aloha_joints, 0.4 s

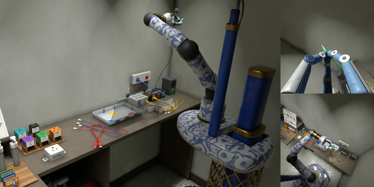R joints -90 46 -107 86 -37 80 -120, 415 -34 1426, 5 -100 -6, -24 5 -97, 0, tips 0 -6 148, 7 4 148, -6 4 148. Torso joints 533. Base. Camera -658 1169 1556, 71 -61 -36, -64 -77 5
[-1.569, 0.808, -1.863, 1.493, -0.654, 1.393, -2.096, 0.00, 0.000, -0.006, 0.148, 0.007, 0.004, 0.148, -0.006, 0.004, 0.148, 0.533, 0.000, 0.000, 0.000]

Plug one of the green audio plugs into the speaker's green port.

[-1.522, 0.607, -1.855, 1.531, -0.690, 1.139, -2.124, 0.00, 0.000, 0.000, 0.145, -0.001, 0.000, 0.144, 0.002, -0.001, 0.144, 0.533, 0.000, 0.000, 0.000]
